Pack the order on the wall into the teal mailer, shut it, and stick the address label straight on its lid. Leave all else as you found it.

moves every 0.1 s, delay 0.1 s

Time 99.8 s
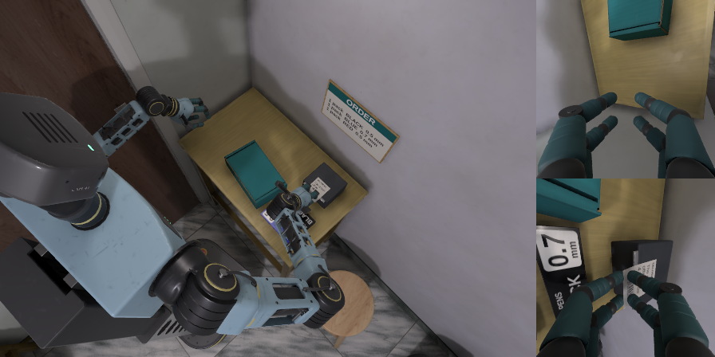C567 R534771344548576544556435551001t518492631i519510632m481510631r481492631e525694254 L440744409549582530431558457022t519519631i519481631m481481631r481519631e356713343

R499491500
R501486501
R503481503i500491496m500493497
R504475504e508489502
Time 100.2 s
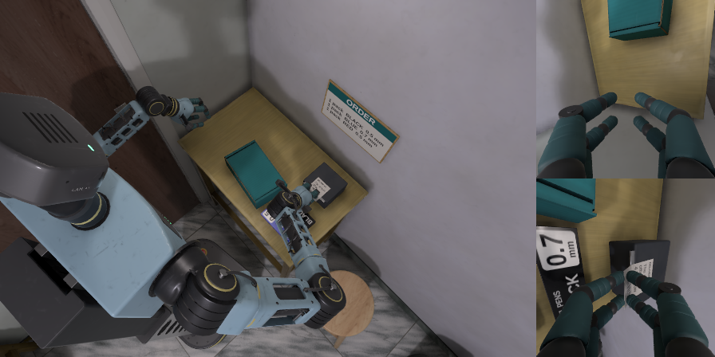C567 R534768345548576543556436552000t518493630i519508631m481508630r481493630e526693254 L440744409549581530431558457022t519519631i519481631m481481631r481519631e356713343

R506471505
R506467506i500495498
R500467505500501500500
R487468506500502500500
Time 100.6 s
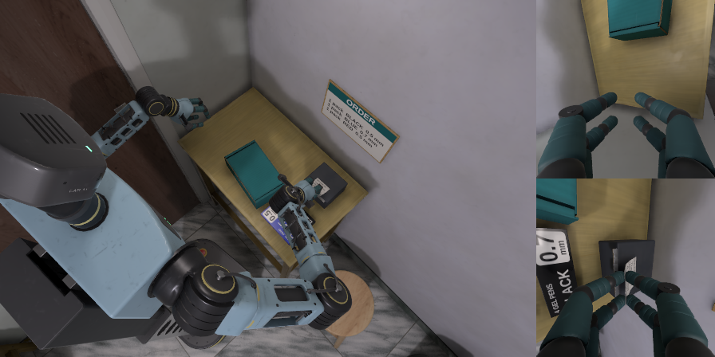C567 R536759346547577543556436552000t518493630i519506630m481507630r481494630e529689253 L440744409549581530431558457022t519519631i519481631m481481631r481519631e356713343

R471472509500504500500
R453483515500505500500e490511527
R440493521500505500500e481519539
R433501525500505500500e473524546
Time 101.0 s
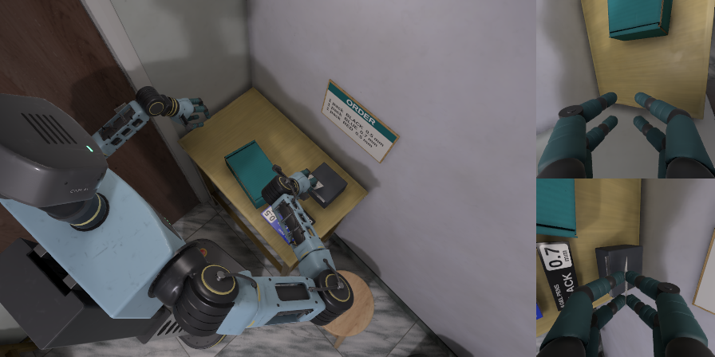C567 R527751350549577541559436549000t518493630i519506631m481507630r481494630e526691260 L440744409549581531431558457022t519519631i519481631m481481631r481519631e356713343

R431504526500506500500e466525548
R431505525500506500500e460523548
R431504524500506500500e456520547
R432504524500505500500e453516545
